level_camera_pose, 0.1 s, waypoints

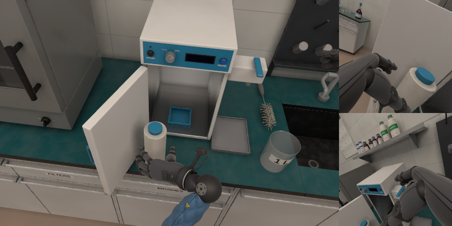R 391 340 436, -88 47 10, 1 -20 98, 96, tips 17 -13 122, 29 106 123, 6 107 125, -18 107 121. L -9 677 441, -16 47 87, 98 1 18, 89, tips 17 5 124, 28 -100 125, 6 -102 125, -18 -102 121. Camera 863, 3 74 67, 100 -4 0
R598585359412547510501480598096t500500500i500500500m500500500r500500500 L498669360484547587598501518089t500500500i500500500m500500500r500500500

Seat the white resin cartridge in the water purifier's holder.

L496676373477547585597501526094t500504499i500499500
